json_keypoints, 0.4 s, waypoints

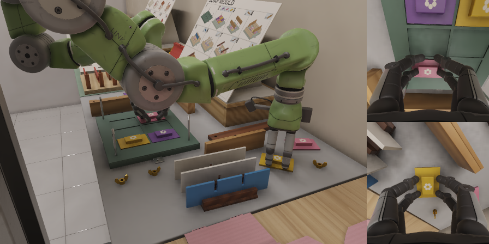R 531 -188 20, 0 0 -100, 68 73 0, 33, tips 18 -25 147, 18 25 146, -18 24 146, -18 -24 146. L 306 120 34, 0 0 -100, -100 -1 0, 16, tips 18 19 144, 18 -13 142, -18 -27 146, -18 28 146. Base. Camera 110 -640 407, 32 83 -45, 93 -37 -1
{"right": {"points": [530.3, -187.5, 139.5, 512.6, -207.0, 19.5, 548.8, -168.2, 19.6], "thumb": [18.4, -24.6, 146.7], "index": [18.4, 24.5, 146.3], "middle": [-18.4, 24.1, 146.4], "ring": [-18.4, -24.3, 146.3]}, "left": {"points": [305.5, 120.2, 154.2, 287.6, 119.6, 34.2, 323.8, 120.1, 34.3], "thumb": [18.5, 18.9, 143.6], "index": [18.4, -13.3, 142.2], "middle": [-18.4, -27.1, 146.0], "ring": [-18.4, 27.8, 145.9]}, "base": [0.0, 0.0, 0.000]}

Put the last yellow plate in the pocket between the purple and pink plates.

{"right": {"points": [530.8, -188.4, 138.9, 515.2, -204.7, 18.9, 546.3, -172.0, 18.9], "thumb": [18.4, -23.0, 146.9], "index": [18.4, 18.2, 146.3], "middle": [-18.4, 20.4, 146.5], "ring": [-18.4, -18.0, 146.4]}, "left": {"points": [305.1, 120.3, 152.8, 263.7, 119.3, 32.8, 346.6, 120.5, 32.8], "thumb": [18.5, 41.0, 146.6], "index": [18.4, -41.3, 146.4], "middle": [-18.4, -40.5, 147.0], "ring": [-18.4, 40.9, 146.9]}, "base": [-0.4, 0.1, 0.000]}
